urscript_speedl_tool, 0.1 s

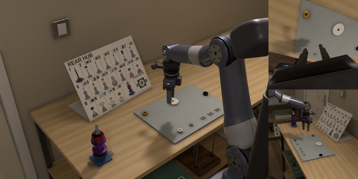R 131 808 1177, 0 100 0, 31 0 95, 42. Base. Camera 938, -2 54 84, 100 4 0

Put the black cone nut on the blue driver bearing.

speedl(in_tool([-0.109, 0.195, 0.043, 0.00, 0.00, 0.00]), a=5)
rq_move(159)
set_base([0.000, 0.000, 0.00])
